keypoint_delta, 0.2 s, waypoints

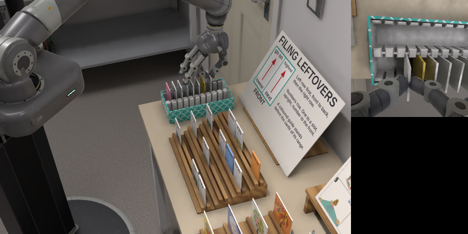R 70 1044 1405, -11 99 -4, -96 -12 -26, 0, tips 0 -13 175, 30 95 176, 0 9 178, -30 95 176. Base. Camera 1946, -3 67 75, 100 5 0

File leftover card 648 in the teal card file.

R499514499502500503502501503t500508496i500500500m500487494r500500500 B500500500
